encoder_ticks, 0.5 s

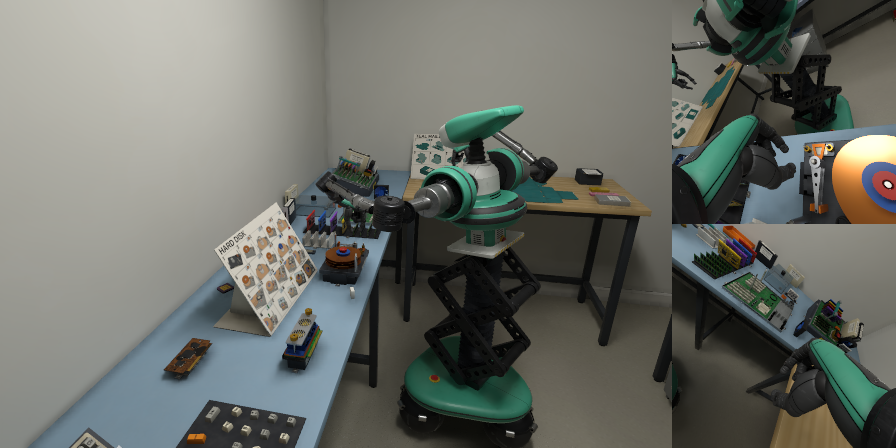R joints 127 113 -87 125 108 -85 -14, 334 -398 227, 0 0 -100, 87 50 0, 15, tips 15 26 124, 16 68 125, 6 44 75, -10 40 66, -21 39 60. L joints 66 91 -53 104 129 -105 -101, 330 382 134, -1 -1 -100, 52 86 -1, 8, tips 15 -31 124, 15 -64 126, 7 -43 74, -10 -40 66, -21 -39 59. Torso joints 233. Base. Camera -698 1517 762, 66 -66 -37, -71 -70 -2
3495,3332,1058,3466,3278,1078,1890,15,15,26,124,16,68,125,6,44,75,-10,40,66,-21,39,60,2800,3086,1450,3237,3519,854,902,8,15,-31,124,15,-64,126,7,-43,74,-10,-40,66,-21,-39,59,233,0,0,2048

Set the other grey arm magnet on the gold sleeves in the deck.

3495,3332,1058,3466,3278,1078,1890,14,15,26,124,15,67,125,7,43,74,-10,40,66,-21,39,60,2793,3109,1475,3152,3499,1086,1249,8,15,-31,124,15,-64,126,6,-43,74,-10,-40,65,-21,-39,59,233,0,0,2048
